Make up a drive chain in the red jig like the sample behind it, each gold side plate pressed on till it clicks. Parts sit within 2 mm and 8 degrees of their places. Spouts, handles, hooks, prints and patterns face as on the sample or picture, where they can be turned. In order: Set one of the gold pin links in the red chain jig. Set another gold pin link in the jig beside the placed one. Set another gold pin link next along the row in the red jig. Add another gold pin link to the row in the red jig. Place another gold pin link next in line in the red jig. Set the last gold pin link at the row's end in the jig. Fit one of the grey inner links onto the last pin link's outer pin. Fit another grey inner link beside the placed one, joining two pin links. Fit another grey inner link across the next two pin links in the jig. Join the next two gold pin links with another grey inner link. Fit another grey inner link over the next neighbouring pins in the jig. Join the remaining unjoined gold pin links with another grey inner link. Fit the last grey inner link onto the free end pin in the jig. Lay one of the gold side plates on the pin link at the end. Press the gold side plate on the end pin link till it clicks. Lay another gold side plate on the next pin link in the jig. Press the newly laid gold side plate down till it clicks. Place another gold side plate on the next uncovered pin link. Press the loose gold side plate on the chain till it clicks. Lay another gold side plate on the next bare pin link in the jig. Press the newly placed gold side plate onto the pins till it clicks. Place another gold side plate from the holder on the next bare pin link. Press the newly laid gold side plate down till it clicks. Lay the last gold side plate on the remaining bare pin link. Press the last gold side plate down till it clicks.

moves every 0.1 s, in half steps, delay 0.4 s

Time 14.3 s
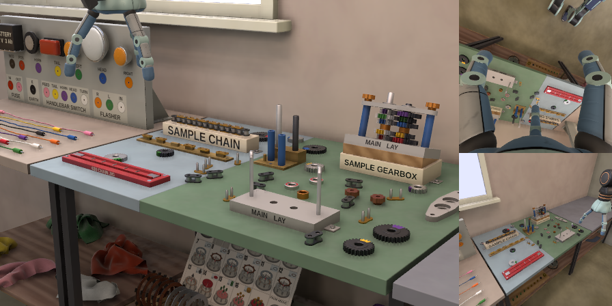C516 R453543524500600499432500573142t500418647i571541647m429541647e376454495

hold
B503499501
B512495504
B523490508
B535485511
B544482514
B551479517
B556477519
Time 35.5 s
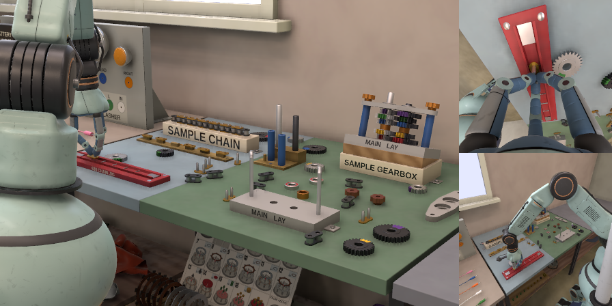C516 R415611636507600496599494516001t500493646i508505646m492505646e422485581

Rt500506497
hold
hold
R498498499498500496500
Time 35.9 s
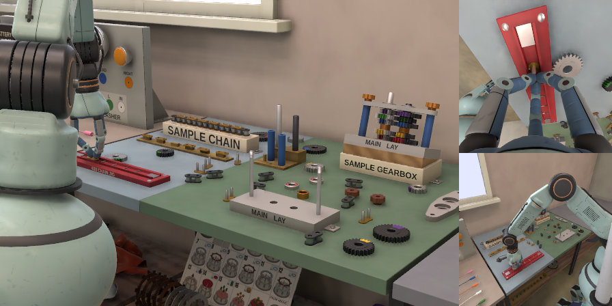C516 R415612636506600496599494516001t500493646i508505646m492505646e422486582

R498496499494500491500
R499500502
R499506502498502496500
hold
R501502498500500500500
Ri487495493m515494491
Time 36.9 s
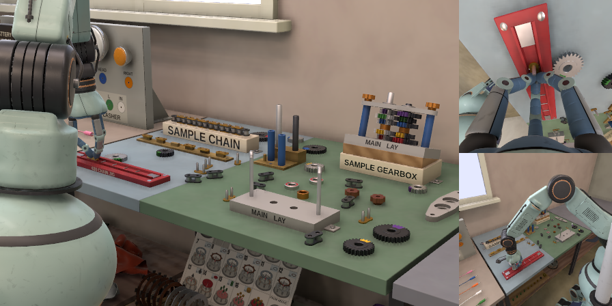C516 R415612636511599493598490516001t500493646i508505646m492505646e421487582

R500486500
R500488500
hold
R499496502
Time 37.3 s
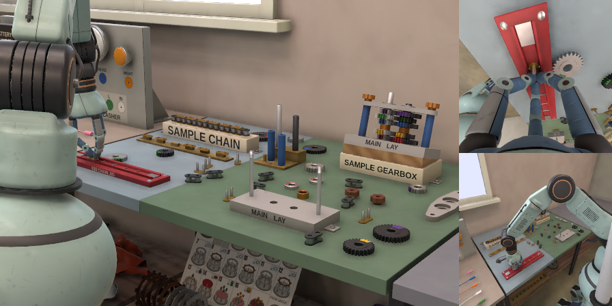C516 R415612636511599493598490516001t500493646i508505646m492505646e421487582

hold
hold
hold
hold
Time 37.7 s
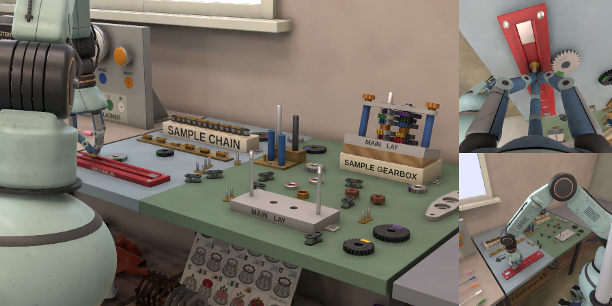C516 R415609636511599493598490516001t500493646i508505646m492505646e421486581

hold
R501506498505492506500
R504512498510486510500
R504514498507490508500
R501514498
hold
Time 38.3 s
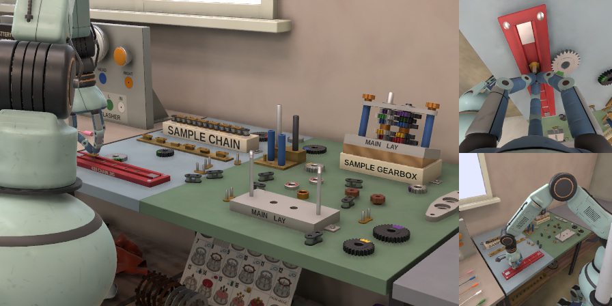C516 R415609636510599494598491517001t500493646i508505646m492505646e421486581

R500502500
hold
hold
hold
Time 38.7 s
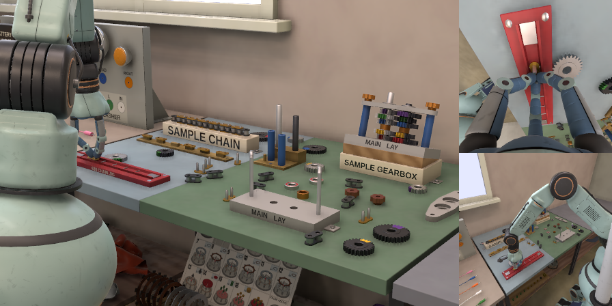C516 R415612636506600498597495522001t500493646i508505646m492505646e423485581

R500498500496500495500
R497496500493500490500
R496500502494500491500
R497504500
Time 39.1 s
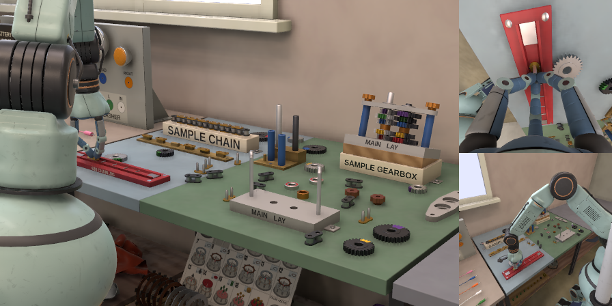C516 R415612636506600498597495522001t500493646i508505646m492505646e423485581

R500504500498500499500
hold
hold
hold
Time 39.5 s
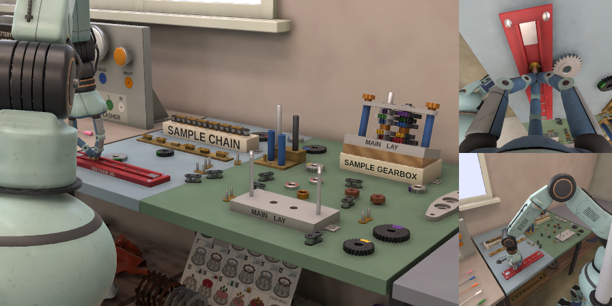C516 R415612636512599495597490522001t500493646i508505646m492505646e421486582

hold
R501494498
R500488500
R500486500
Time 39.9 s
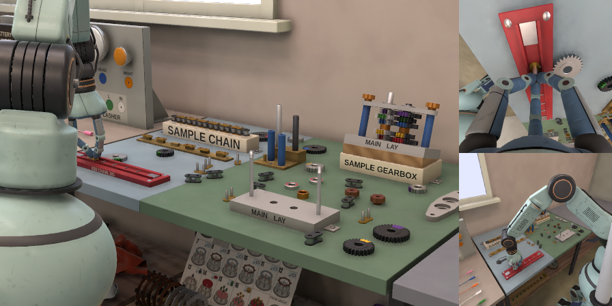C516 R415612636512599494597490522001t500493646i508505646m492505646e421487582

R500488500
hold
R500496500t500506497i487493492
hold
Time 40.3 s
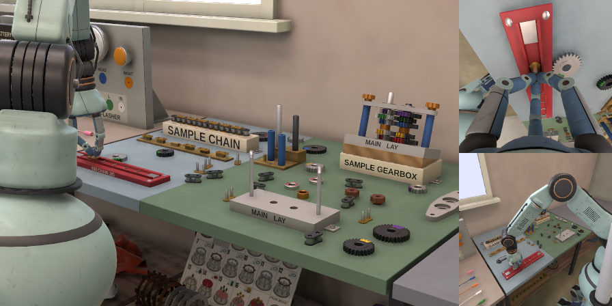C516 R415610636512599494597490522001t500493646i508505646m492505646e421486581

hold
hold
hold
hold
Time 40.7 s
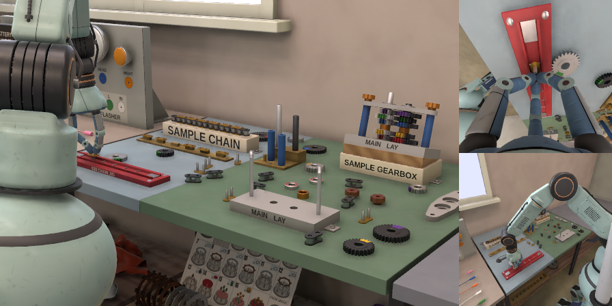C516 R415609636512599494597490522001t500493646i508505646m492505646e421485581

R492500507502498504500
R485500514502496507500
R481500518504496508500
R480500520506496509500
R485498514504498508500
R494500505502498504500
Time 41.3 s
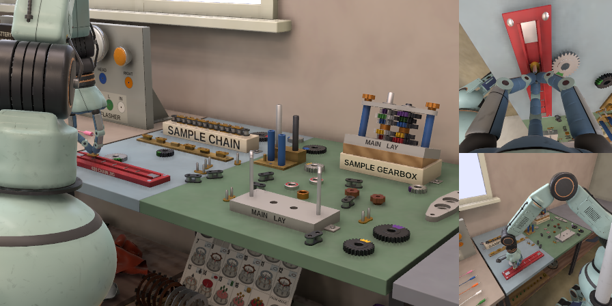C516 R414609636511599495597491523001t500493646i508505646m492505646e421485581

R499500502
hold
hold
hold
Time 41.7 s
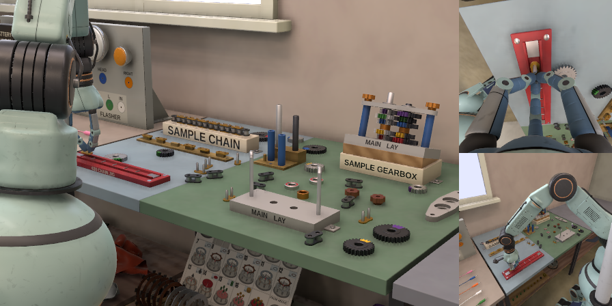C516 R410609640505600498597496525001t500493646i508505646m492505646e421486581

hold
R500508500500502500500
R500514500
R500516500
R500512500
R500506500
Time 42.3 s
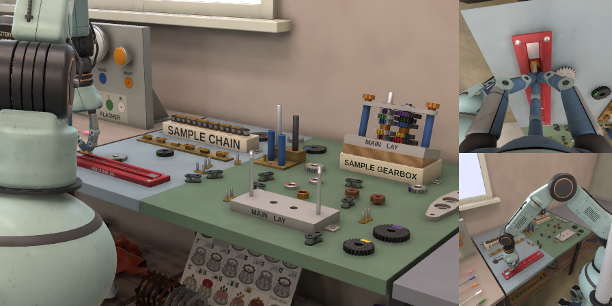C516 R410609640504600498597496526001t500493646i508505646m492505646e421486581

R500502500
hold
hold
hold
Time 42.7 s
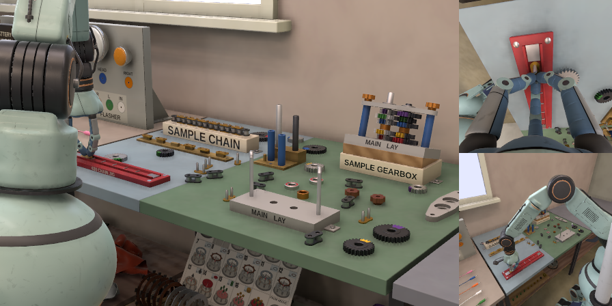C516 R410612640504600498597496525001t500493646i508505646m492505646e420487583

Rt500503499i493497497m508497496
Rt500499500i499500500m501500500
Rt500498500i502501500m498501500
Rt500496500i503502500m497502500
Rt500493499i505503499m495503499
Rt500494500i505503500
Ri503501500
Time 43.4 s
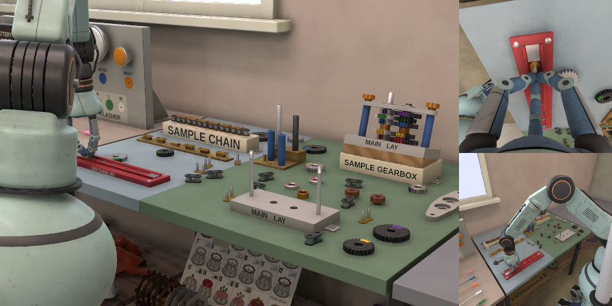C516 R410612640504600498597496525003t500492647i509505647m491505647e420488583

Rm499501501
R503492500
R506480499
R526470499500504500500
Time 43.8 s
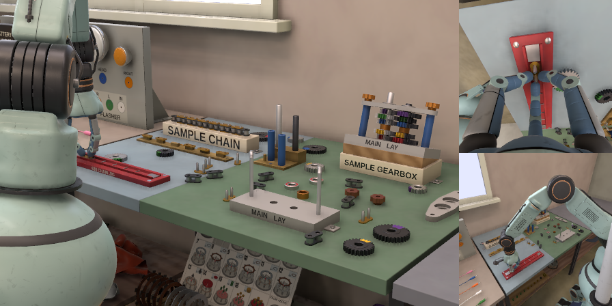C516 R410612640504600498597496525014t500486646i513508646m487507646e420488583

R558464499500512500500
R587466498502520501500
R604478495500526503500
R608490496499528502500
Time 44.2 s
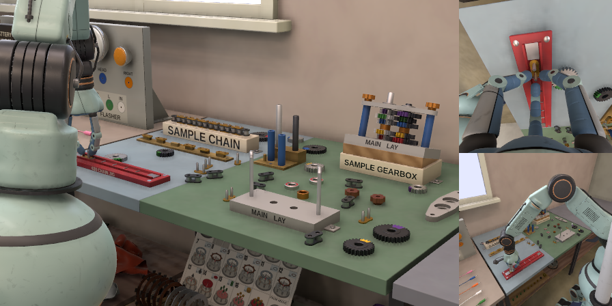C516 R410610640504600498597496525016t500484646i514508646m486508647e421486582

R608494499500530500500
R608494499500530500500
R608494496502530501500
R611494496503530500500
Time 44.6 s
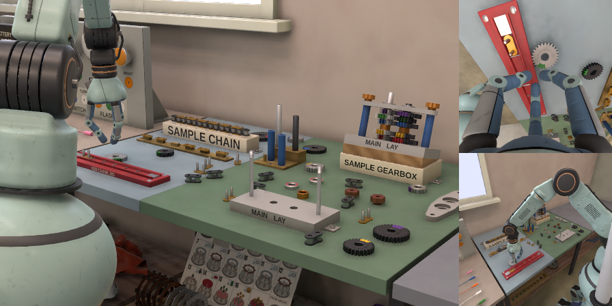C516 R427604640503600498599497512016t500484646i514508646m486508647e430482578

R608494496501528498500
R610494497500528500500
R608496496502530501500
R608496496503528500500
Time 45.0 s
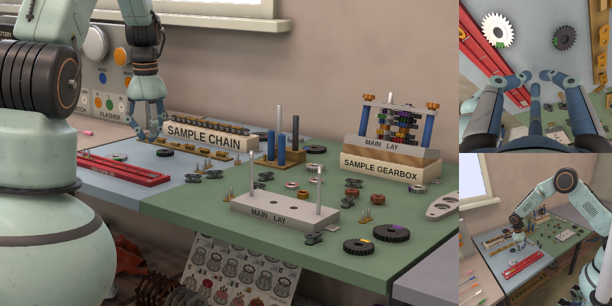C516 R451602639501600498599499489016t500484646i514508646m486508647e441483576

R608496496501528498500
R602508497501526498500
R594524498500524500500
R572534497500516500500
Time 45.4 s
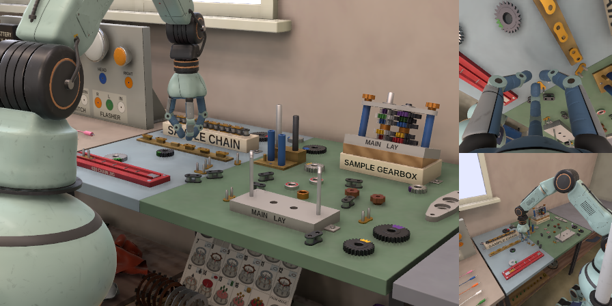C516 R474601639500600499594500467016t500484646i514508646m486508647e451486575

R537534498501506498500
R511524498
R501512498
R500504500
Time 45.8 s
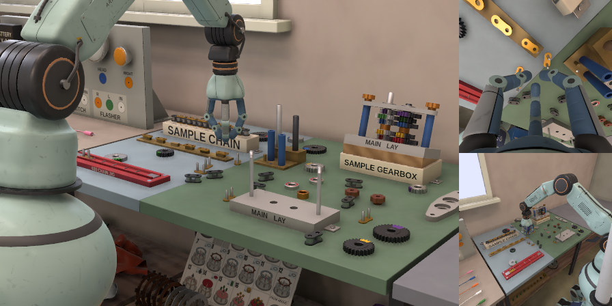C516 R497603638500600499586500449016t500484646i514508646m486508647e462493575

hold
hold
hold
R499512502
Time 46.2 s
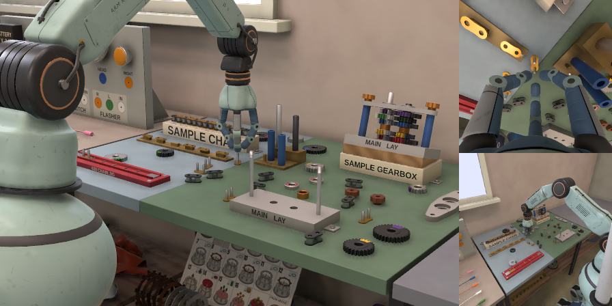C516 R502608638500600500585500447016t500484646i514508646m486508647e465497577

R498526503500498500500
R498532503
R499528502
R500518500
R500506500
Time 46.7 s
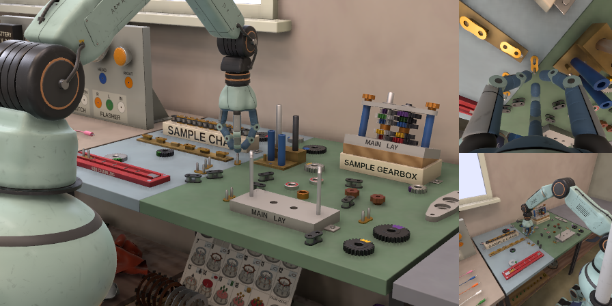C516 R502609638500600500585500447016t500484646i514508646m486508647e465497577

hold
hold
Rt500504500i496498500m505497499
hold
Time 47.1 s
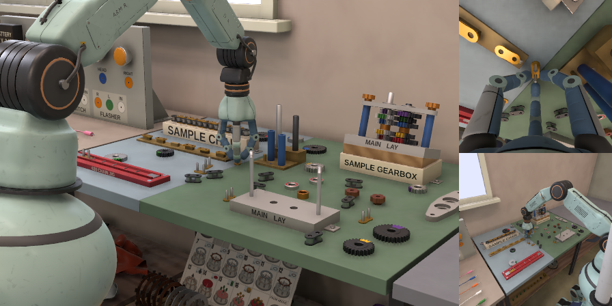C516 R501615638500600500585500447016t500484646i514508646m486508647e466501579

Rt500504500i496498500m505497500
Rt500504500i496498500m504498500
Rt500504500i496498500m504498500
Rt500505500i496498500m504497500
Rt500502499i497498498m503498498
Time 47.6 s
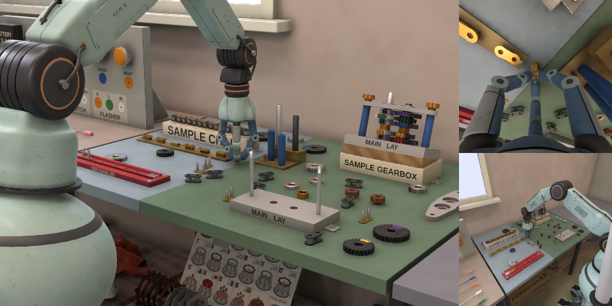C516 R501615638500600500585500447010t500487646i512507646m489506646e466501579

Rt500505497i493496495m507495495
Rt500508495i488493492m512493492
Rt500509494m512493492
R500498500t500509495
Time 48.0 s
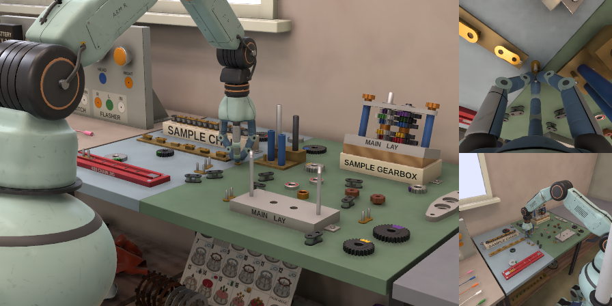C516 R501615638500600500585500447004t500491647i509505647m492505647e466501579

R500486500
R496470499t500508496
R480448500500494500500m511494493
R460436497500488500500
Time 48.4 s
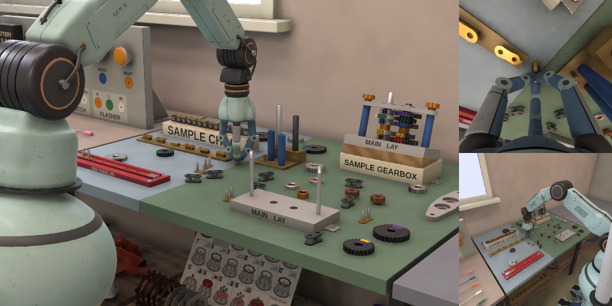C516 R501615638500600500585500447001t500491646i508504646m493504646e466501579

R432444497500478500500
R410466497499470502500
R400486497499466502500
R395498496500464500500
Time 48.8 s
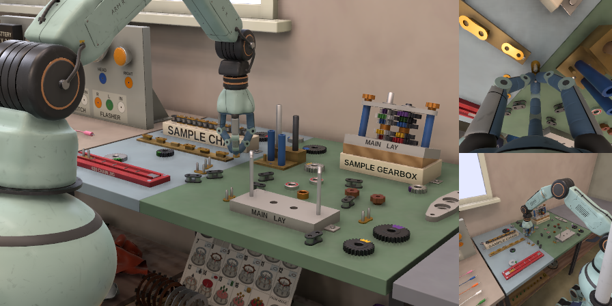C516 R500609638500600500586500449001t500491646i508504646m493504646e464496577

R395502496500466500500
R394502495499466502500
R398504496499466502500
R398504496500466500500
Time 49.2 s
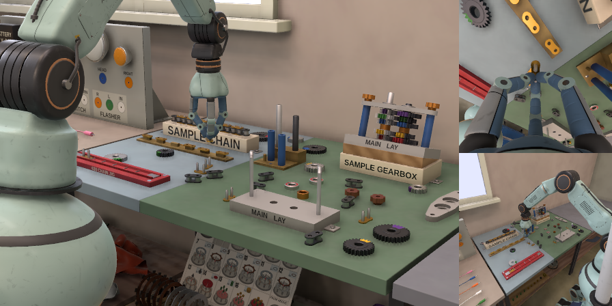C516 R482600637500600500595500467001t500491646i508504646m493504646e455486574

R395504496500466500500
R395504496499466502500
R398504496499468502500
R396506495500468503500
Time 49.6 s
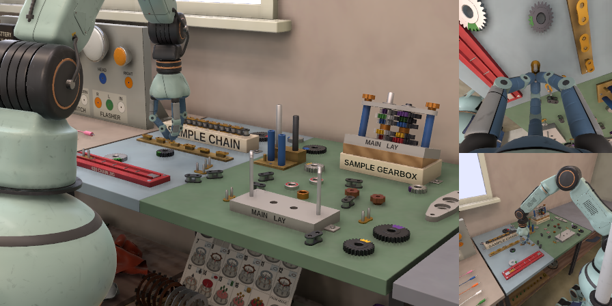C516 R459601636500600500600500493001t500491646i508504646m493504646e445481573

R404516495502470501500
R418524496500476500500
R447526498499488502500
R473522500
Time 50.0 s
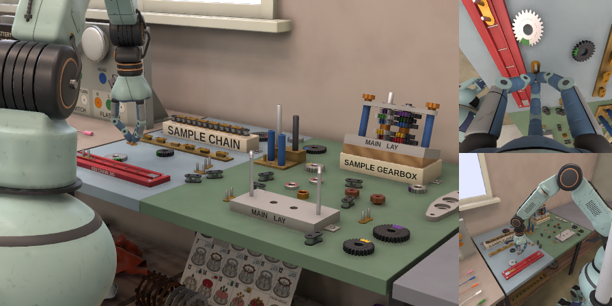C516 R436602635501600500598499519001t500491646i508504646m493504646e435479574

R491514498
R498508499
R502502501
hold
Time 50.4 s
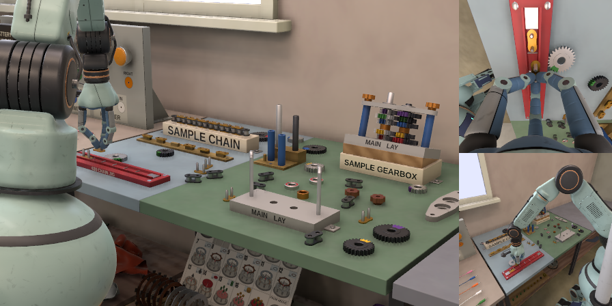C516 R419606634501600500593499536001t500491646i508504646m493504646e427480576

hold
hold
hold
R501508498
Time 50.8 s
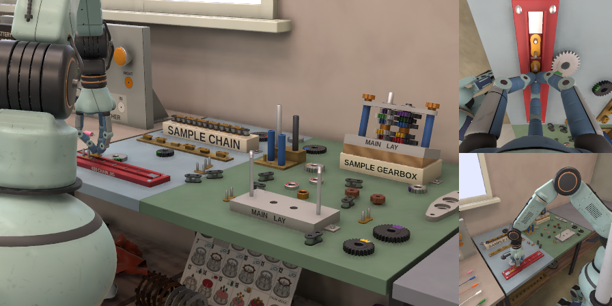C516 R418609634500600500593500536001t500491646i508504646m493504646e426481577

R502516497
R502516497
R500512500
R500508500
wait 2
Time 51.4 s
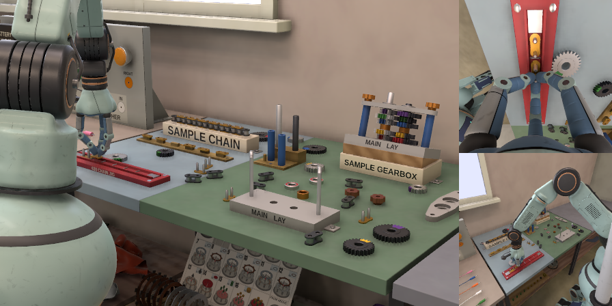C516 R418610634500600500594500535001t500491646i508504646m493504646e426482578

hold
hold
Rt500504498i494497497m506497497
Rt500501500i499500500m501500500
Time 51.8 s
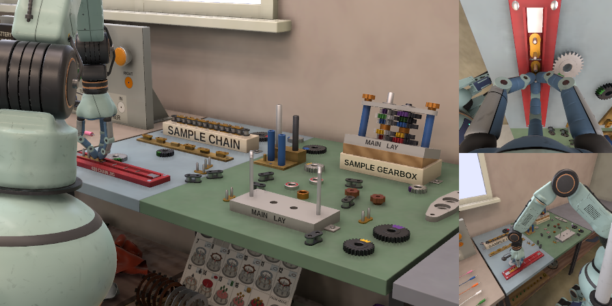C516 R418612634500600500594500535001t500491646i508504646m493504646e426483579

Rt500498500i502501500m498501500
Rt500496500i504502500m497502500
Rt500495499m496502499
Rt500497500i503502500m496502500
Rt500498500
hold
R503494500t500499500i501501500m498501500
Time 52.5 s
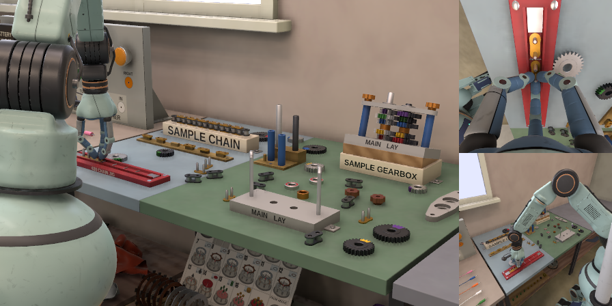C516 R418612634500600500594500535006t500489646i510505646m491505646e426483579

R507482500
R524472501500486500500
R552472501500464500500
R573478500500446500500
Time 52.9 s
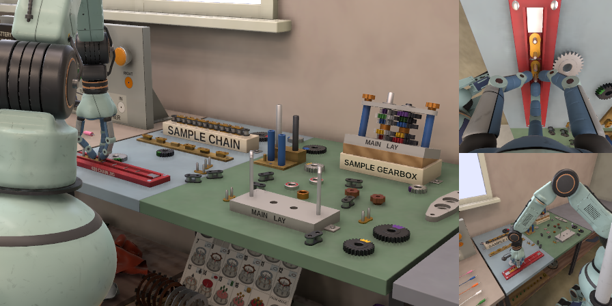C516 R418612634500600500594500535013t500485646i513507646m487507646e427483579

R580490500500436500500
R582498501501430498500
R584502501501428498500
R583504500501430498500
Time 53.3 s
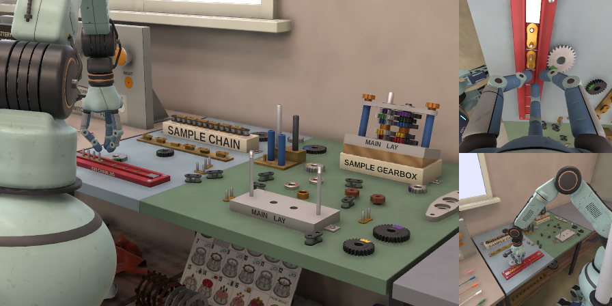C516 R424607634500600500588500547015t500485646i514508646m486508646e429480576

R583504500500430497500
R582504501500428497500
R582504501498428499500
R582504501500430500500
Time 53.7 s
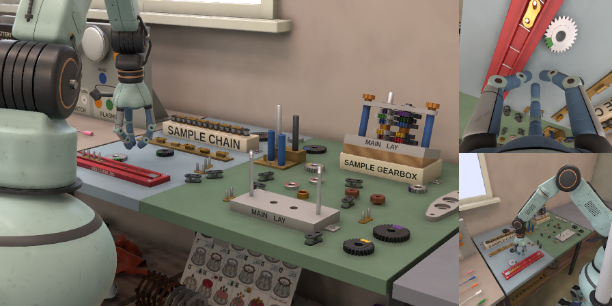C516 R442606634500600500555500584016t500485646i514508646m486508646e438480575

R581504498501430498500
R581506498501430498500
R580506500500432497500
R569504502500448497500
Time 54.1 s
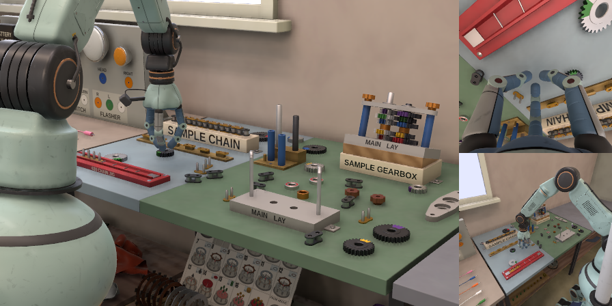C516 R460607634500600500504500600016t500485646i514508646m486508646e446483575

R550504500500472500500
R527502500500490500500
R510502500
hold
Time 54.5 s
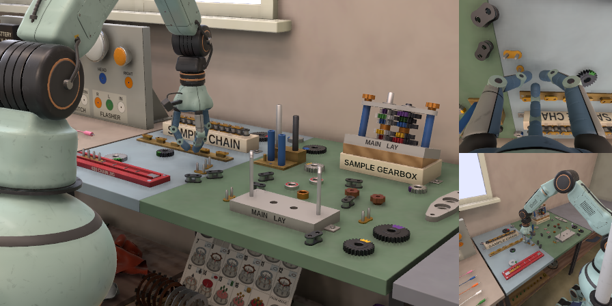C516 R477608634500600500454500589016t500485646i514508646m486508646e454487575

R500500500
hold
hold
R498514499
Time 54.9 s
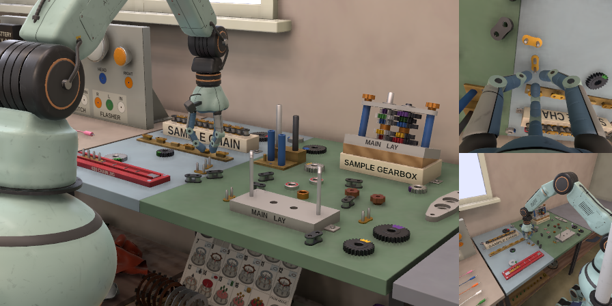C516 R485608634500600500443500582016t500485646i514508646m486508646e457489575

R500526497500498500500
R500532497
R500528497
R498516499
hold
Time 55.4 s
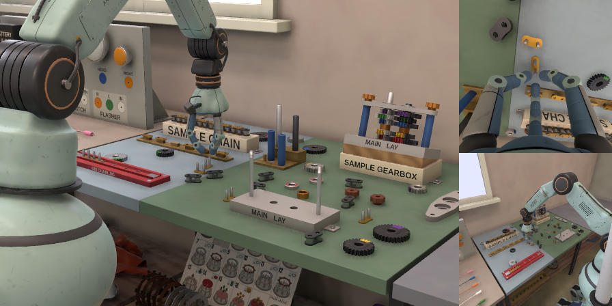C516 R484610634500600500443500582016t500485646i514508646m486508646e457490575

hold
hold
Rt500504500i496498500m504498500
hold
